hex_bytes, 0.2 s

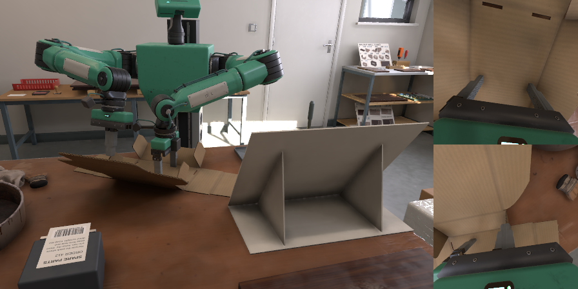R -306 363 849, -8 97 -23, -96 -1 29, 0. L -153 451 911, 0 100 0, 28 0 96, 100. Base. Camera 1246, 1 37 93, 100 -2 0

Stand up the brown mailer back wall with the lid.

6E07FE7E680C8F080CFFF800800800800800800179800800800
